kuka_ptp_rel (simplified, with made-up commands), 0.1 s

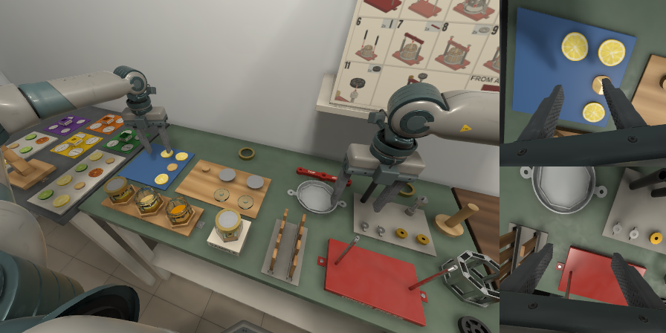R joints 102 34 -98 120 -82 84 -104, 502 -121 158, 0 0 -100, 15 -99 0, 93. L joints 93 71 -98 90 92 -85 40, 568 556 85, -1 -1 -100, 37 -93 1, 61. Torso joints 709. Base. Head 20 45. Camera 132 30 587, 66 24 -71, 34 -94 0

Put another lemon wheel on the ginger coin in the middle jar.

L: PTP_REL {A1 -0.74, A2 -1.54, A3 -0.06, A4 -3.41, A5 0.43, A6 0.70, A7 1.58}
